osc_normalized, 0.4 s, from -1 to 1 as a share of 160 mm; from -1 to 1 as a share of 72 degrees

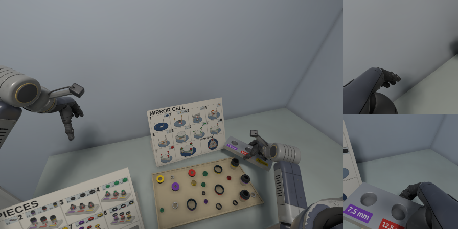R 473 -497 111, 31 24 -92, 60 -80 0, 73, tips 15 4 125, 23 92 126, 5 92 125, -10 43 56, -22 42 51. L 568 209 364, 0 0 -100, -100 0 0, 96, tips 15 12 123, 21 -106 124, 4 -106 125, -13 -107 122, -28 -104 102. Base. Camera 118 -22 716, 75 -19 -63, -24 -97 0

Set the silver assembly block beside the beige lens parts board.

[-0.109, -0.133, -0.005, 0.000, 0.002, -0.174, -0.22, 0.000, 0.000, 0.000, 0.000, 0.000, 0.000, 0.000, 0.000, 0.000, 0.000, 0.000, 0.000, 0.000, 0.000, 0.000, 0.000, 0.000, 0.000, 0.000, 0.000, 0.000, -1.00, 0.000, 0.000, 0.000, 0.000, 0.000, 0.000, 0.000, 0.000, 0.000, 0.000, 0.000, 0.000, 0.000, 0.000, 0.000, 0.000, 0.000, 0.000]
